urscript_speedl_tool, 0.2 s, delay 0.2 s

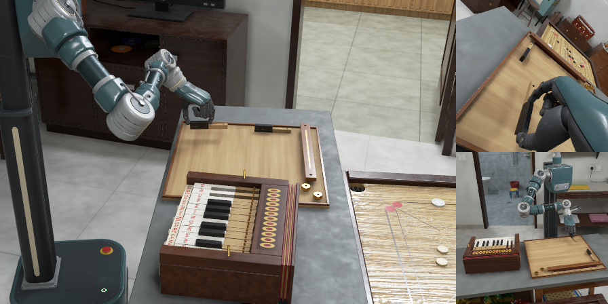R -68 894 1796, 6 100 0, 100 -6 -6, 35, tips 15 12 125, 20 80 125, 6 43 74, -10 40 66, -21 39 60. Base. Camera 960, 1 49 87, 100 -2 0

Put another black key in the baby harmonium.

speedl(in_tool([0.000, 0.003, -0.046, 0.00, 0.00, 0.00]), a=5)
rq_move(203)
set_thumb([0.000, 0.000, 0.000])
set_index([0.000, 0.000, 0.000])
set_middle([0.000, 0.000, 0.000])
set_ring([0.000, 0.000, 0.000])
set_little([0.000, 0.000, 0.000])
set_base([0.000, 0.000, 0.00])
